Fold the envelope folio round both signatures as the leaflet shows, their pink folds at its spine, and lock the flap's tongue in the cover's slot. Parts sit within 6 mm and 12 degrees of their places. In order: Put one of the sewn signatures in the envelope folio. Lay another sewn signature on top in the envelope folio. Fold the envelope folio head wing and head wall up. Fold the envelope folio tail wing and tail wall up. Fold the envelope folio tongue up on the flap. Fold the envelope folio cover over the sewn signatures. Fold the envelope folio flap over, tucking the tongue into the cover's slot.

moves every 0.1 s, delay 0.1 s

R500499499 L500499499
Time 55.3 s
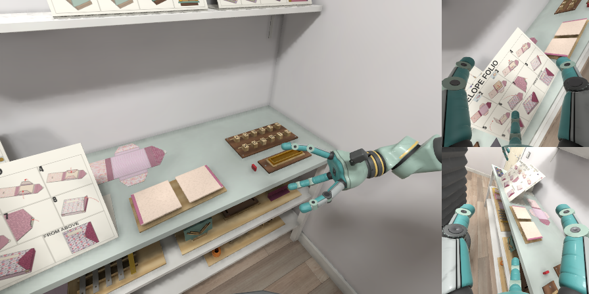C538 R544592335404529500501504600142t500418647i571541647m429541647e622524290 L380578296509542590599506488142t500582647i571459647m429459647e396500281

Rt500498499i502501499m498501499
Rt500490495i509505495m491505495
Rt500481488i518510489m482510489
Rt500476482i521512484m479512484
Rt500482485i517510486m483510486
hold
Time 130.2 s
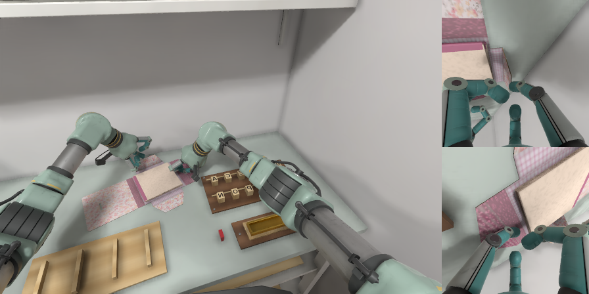C538 R464638392447582521423443530010t500501646i517510609m484510609e535588322 L427627399521585548409500541012t500496643i516490608m484490608e404592302

Rt500471511 L510503487t500501502
L509504488t500503502
Rt500470511 L507503491t500504503
L499499500t500504502
L490494510
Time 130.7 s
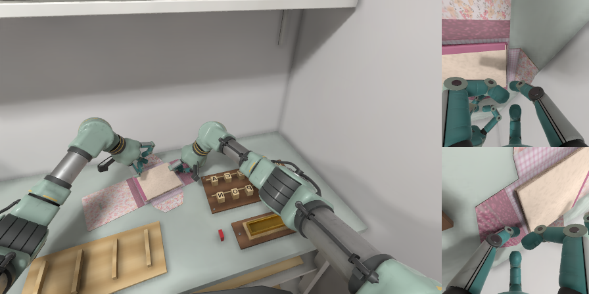C538 R463638392447582521424443529010t500501647i517510609m484510609e535587322 L431629392521585548409500541011t500497645i516490608m484490608e402596298

Rt500469510 L483491518499500499500
L479495521498500499500
Rt500469510 L477500520497500498500
Rt500468510 L479506517496500497500
L486515507495500496500
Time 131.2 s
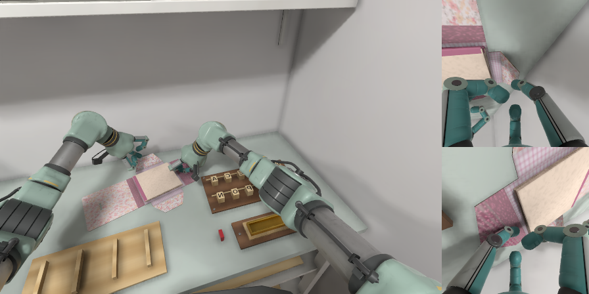C538 R463638392447582521424443529009t500500647i517510609m484510609e535587322 L423627400523586546409503541009t500500647i516490608m484490608e405589304

Rt500467509 L495521499494500496500
L499517495
Rt500468509 L501508497498500499500
Rt500470509
Rt500472509
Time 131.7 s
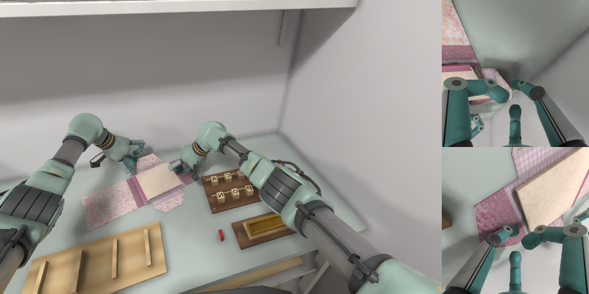C538 R463638392446582521424443529010t500500647i517510609m484510609e535587322 L419634401528587540409510541009t500500647i516490608m484490608e410585307

hold
Rt500473510
hold
L502499499
Rt500472510
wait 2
L506498496
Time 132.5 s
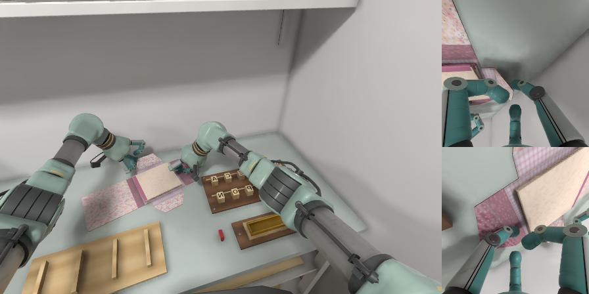C538 R463638392447582521424443529009t500500646i517510609m484510609e535587322 L420634401528587540409510541009t500500647i516490608m484490608e410585307

Rt500473510 L510497493
L513494490
L513491489500499500500
L512492488
L511495487
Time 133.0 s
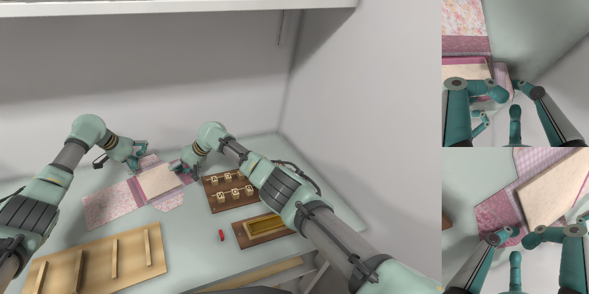C538 R463638392447582521424443529010t500500646i517510609m484510609e535587322 L424632397527587540409510540009t500500647i516490608m484490608e407589304

L510498488
L509501489
L507503491
L506503492
L504502495
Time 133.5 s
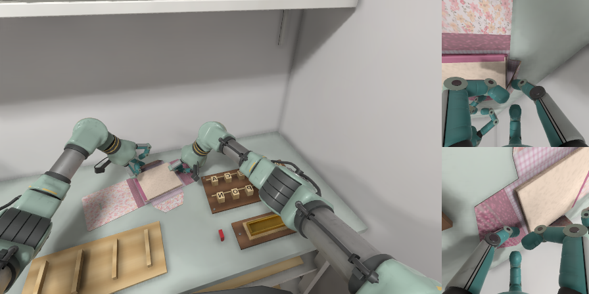C538 R463638392447582521424443529010t500500646i517510609m484510609e535587322 L428632392527587540409510540009t500500647i516490608m484490608e404593300

Rt500474511 L501500499
L494496508
Rt500473511 L487493516499500500500
L483498519497500499500
L482507518496500498500
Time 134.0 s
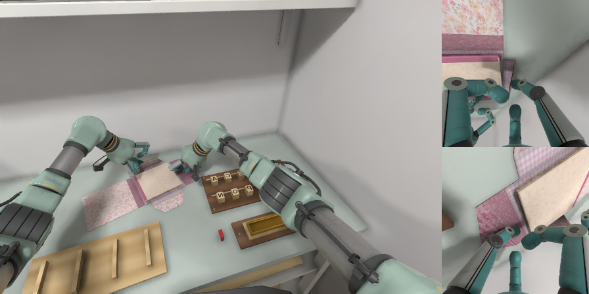C538 R464638392447582521424443529010t500502647i517510609m484510609e535588322 L426632394528588540409511540009t500500647i516490608m484490608e405592302

Rt500474509 L487510512497500498500
Rt500475508
hold
Rt500473509 L500499499500500500500
Rt500471510
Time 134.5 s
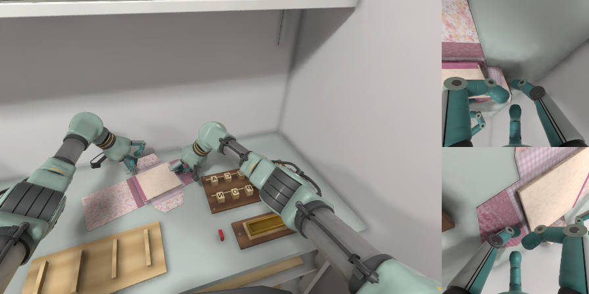C538 R464639392447582521423443530011t500502646i517510609m484510609e536588322 L421634399530588536409515540009t500500647i516490608m484490608e411583308

Rt500469510
Rt500469510 L502501499
L503506497498500499500
L505510494497500498500
L507508491
